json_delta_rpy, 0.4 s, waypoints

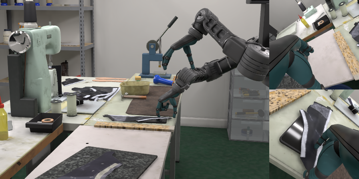R 524 -138 17, -4 1 -100, 99 -12 -4, 40, tips 15 10 124, 15 85 125, 6 44 74, -10 40 66. L 503 139 309, 0 0 -100, -100 0 0, 96, tips 15 12 123, 21 -106 124, 4 -106 125, -13 -107 122. Base. Camera 699 1745 560, -1 -98 -21, -100 1 1

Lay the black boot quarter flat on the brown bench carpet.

{"right": {"position": {"x": -27.5, "y": 7.6, "z": -5.6}, "rotation": {"roll": -0.3, "pitch": -3.6, "yaw": 0.5}, "grip": 0.41, "thumb": {"thumb_x": 0.2, "thumb_y": -1.0, "thumb_z": -0.2}, "index": {"index_x": 1.0, "index_y": -1.6, "index_z": 0.0}, "middle": {"middle_x": 0.0, "middle_y": 0.0, "middle_z": 0.1}, "ring": {"ring_x": 0.0, "ring_y": -0.1, "ring_z": -0.3}}, "left": {"position": {"x": -0.3, "y": 0.2, "z": -0.1}}, "base": {"forward": -0.1, "left": -0.2, "turn_left": 0.0}}
